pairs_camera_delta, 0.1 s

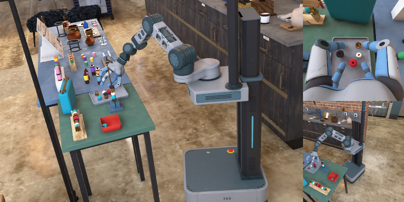R -281 -106 2244, -58 80 18, 31 1 95, 80, tips 0 -49 157, 49 0 158, 0 50 157, -50 0 157. Base. Camera 1013, -12 -87 -47

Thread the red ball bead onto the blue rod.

position x=+1 y=+10 z=+5 rotation rx=+0.0 ry=+0.0 rz=+0.0 grip=-12 thumb thumb_x=+0 thumb_y=+11 thumb_z=+0 index index_x=-12 index_y=+0 index_z=+0 middle middle_x=+0 middle_y=-11 middle_z=+0 ring ring_x=+12 ring_y=+0 ring_z=+0 | base forward=+0 left=+0 turn_left=+0.0
